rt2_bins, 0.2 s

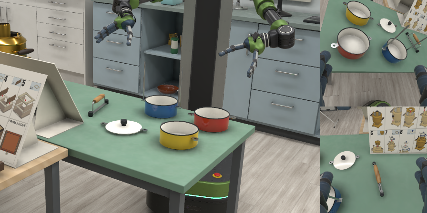R 485 -344 276, 79 -22 -57, -27 -96 0, 126, tips 0 -75 146, 12 74 147, -12 74 147. L 485 168 226, 55 -60 -58, -49 -80 36, 126, tips 0 75 145, 12 -74 147, -12 -74 147. Base. Camera 2354 151 670, -93 -14 -33, -17 98 5

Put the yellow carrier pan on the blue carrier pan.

0 128 127 127 128 128 128 0 128 128 128 128 128 128 128 128 128 128 127 128 128 128 128 0 128 128 128 128 128 128 128 128 128 152 104 128
